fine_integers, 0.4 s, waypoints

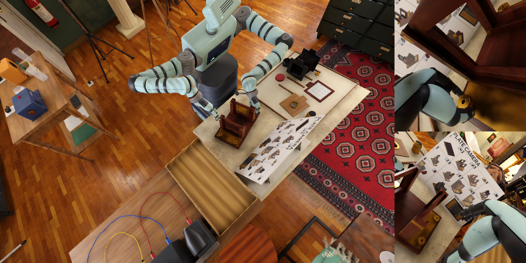R 458 -342 254, 0 0 -100, 99 17 0, 81, tips 13 -10 103, 18 89 104, 3 90 105. L 537 -84 43, 0 0 -100, -97 24 0, 12, tips 13 -24 104, 12 -59 105, 6 -38 58. Base. Camera 867 -563 1037, -43 12 -89, 63 75 -20
45817,-34215,25392,20206,24045,7,8060,1261,-1034,10330,1782,8899,10428,340,8963,10528,53732,-8419,4345,19343,-24734,13,1158,1323,-2425,10403,1249,-5910,10489,553,-3775,5793,0,0,0

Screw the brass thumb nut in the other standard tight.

45823,-34197,25396,20206,24047,22,8060,1258,-1031,10331,1785,8896,10429,337,8961,10529,53745,-8409,4362,19341,-24735,8,0,789,-3649,10145,1659,-4610,10217,549,-3781,5770,3,15,1
